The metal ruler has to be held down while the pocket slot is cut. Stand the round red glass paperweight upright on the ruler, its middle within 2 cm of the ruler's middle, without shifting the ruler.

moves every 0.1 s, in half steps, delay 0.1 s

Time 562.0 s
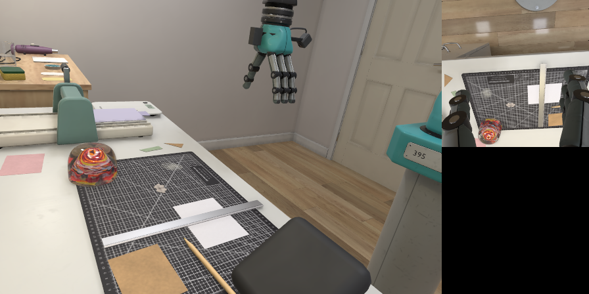C522 R526528402500600500551500414106t500436622i519562623m500562623r481562623

hold
R492500499500502502500
R482502498499506506500
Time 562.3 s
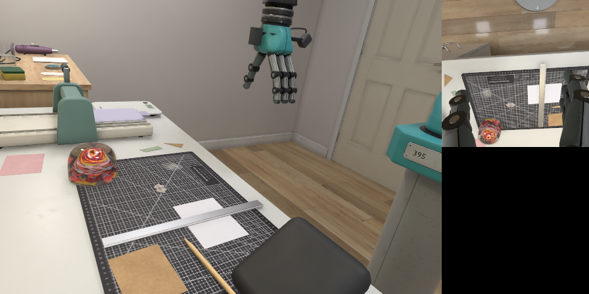C522 R526528402500600500551500414106t500436622i519562623m500562623r481562623

R461508494499508510500
R439512491499510512500
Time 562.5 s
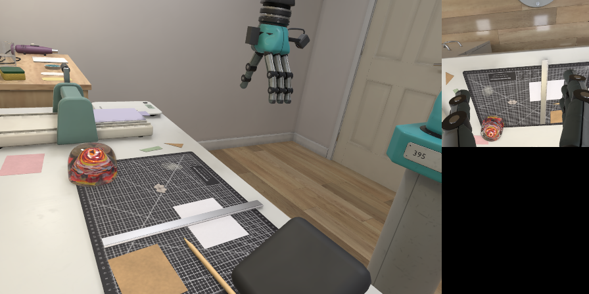C522 R524528402498600500549501413106t500436622i519562623m500562623r481562623

R418516485498512514500
R408518484496512517500
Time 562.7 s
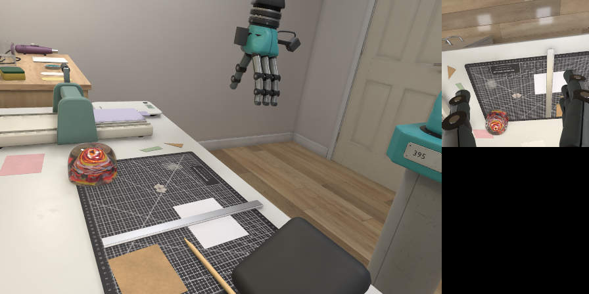C522 R516530400493600500546503411106t500436622i519562623m500562623r481562623

R401524483496514519500
R399526483496514519500
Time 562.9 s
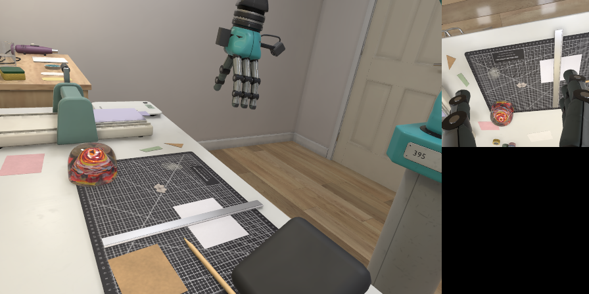C522 R506532399487599498541504409106t500436622i519562623m500562623r481562623

R401530483496516519500
R404532485494516519500
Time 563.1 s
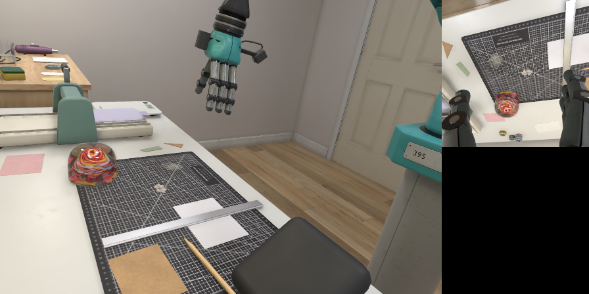C522 R495535397481598498536505407106t500436622i519562623m500562623r481562623

R404538485494516519500
R404542485492514519500
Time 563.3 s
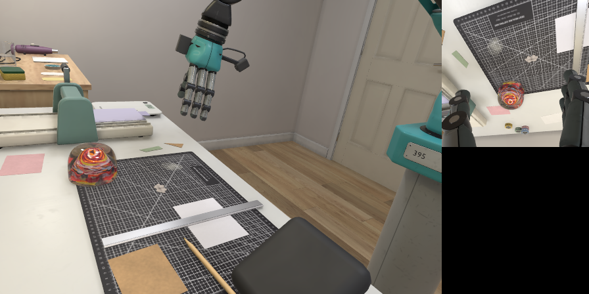C522 R485538395474597497530505405106t500436622i519562623m500562623r481562623

R410546484492514519500
R414546488494514517500
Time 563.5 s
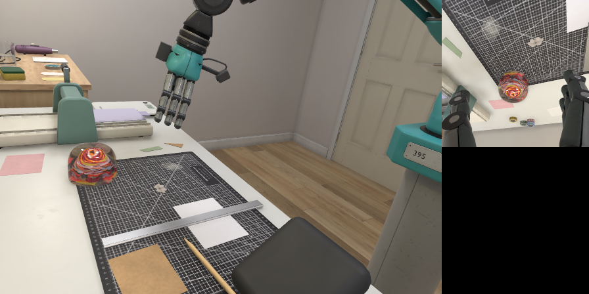C522 R475543393468595496525504403106t500436622i519562623m500562623r481562623

R424546488494512515500
R439544491494512515500
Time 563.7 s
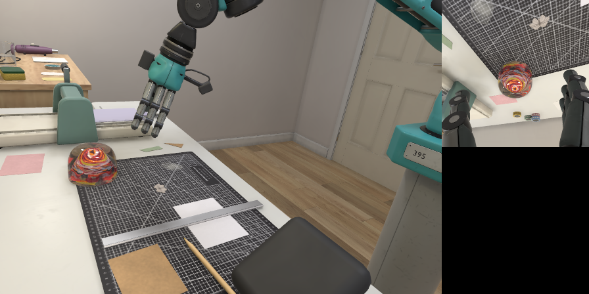C522 R466548392463593496519504402106t500436622i519562623m500562623r481562623

R457534493494510515500
R473524493493508513500
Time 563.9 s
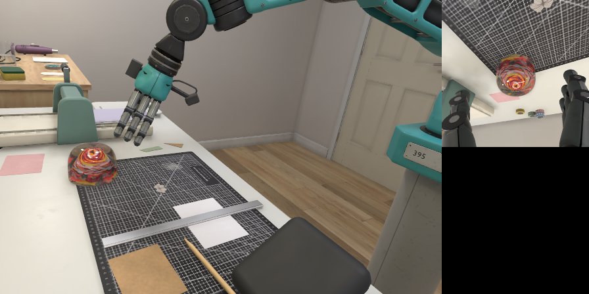C522 R460552391458591495515502401106t500436622i519562623m500562623r481562623

R486512498495506509500
R494506501
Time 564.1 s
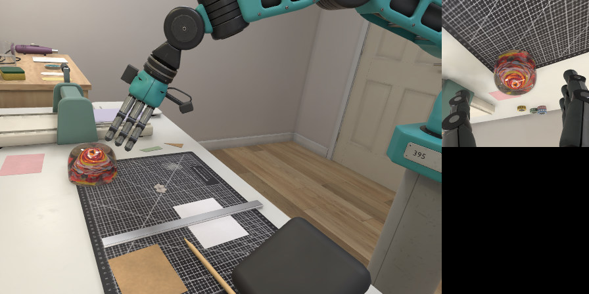C522 R458554390454589495513500401106t500436622i519562623m500562623r481562623

hold
R500500500
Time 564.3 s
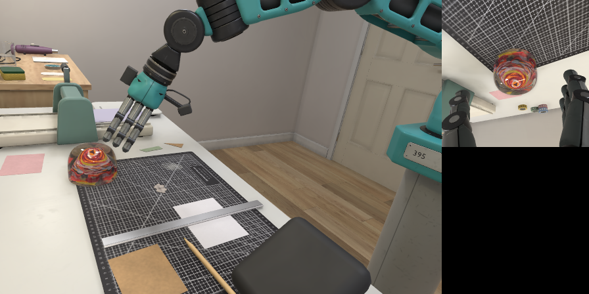C522 R457554390453588494512500401106t500436622i519562623m500562623r481562623

hold
R496506498500500504500
R490514499499500510500
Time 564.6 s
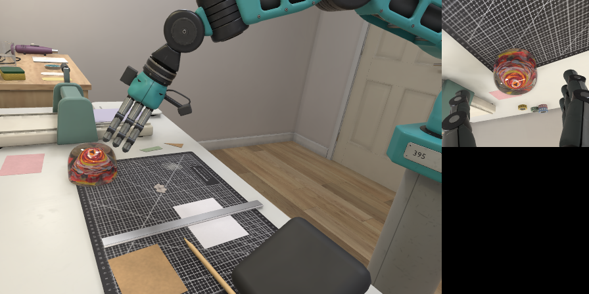C522 R457554390453588494512500401106t500436622i519562623m500562623r481562623

R480528498498500514500
R468544498498500518500
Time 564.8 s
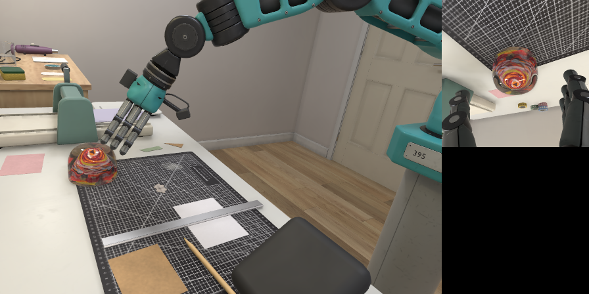C522 R456556390449586494512500401106t500436622i519562623m500562623r481562623

R459558497498500520500
R455560495498500522500
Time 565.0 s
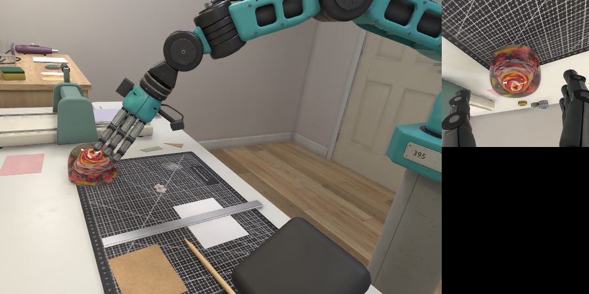C522 R452561390444582494512500401106t500436622i519562623m500562623r481562623

R459552497496500521500
R470542497498500518500
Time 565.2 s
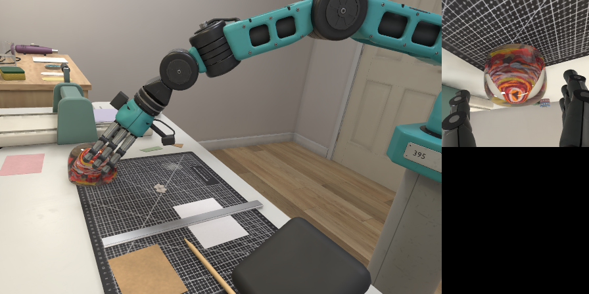C522 R447568389438578493512500401106t500436622i519562623m500562623r481562623

R478528498499500512500
R484520498
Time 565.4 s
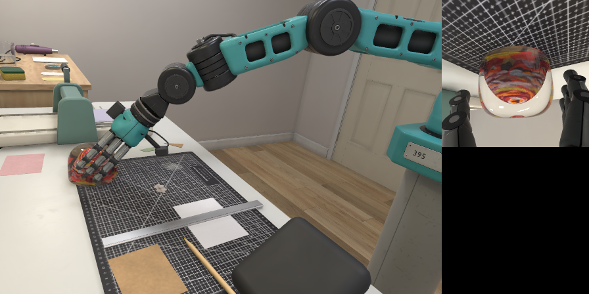C522 R444572389433574492512500401106t500436622i519562623m500562623r481562623

R490510499
hold
